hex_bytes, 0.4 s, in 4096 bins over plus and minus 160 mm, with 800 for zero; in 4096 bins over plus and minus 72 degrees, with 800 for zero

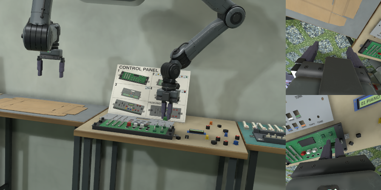R 131 321 1408, 0 100 0, 95 0 -32, 15. L -432 186 1533, 0 100 0, 100 0 -7, 94. Base. Camera 401, 1 16 99, 100 -8 0

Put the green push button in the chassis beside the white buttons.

6A15148CA801803755FF2800800800800800800000800800800
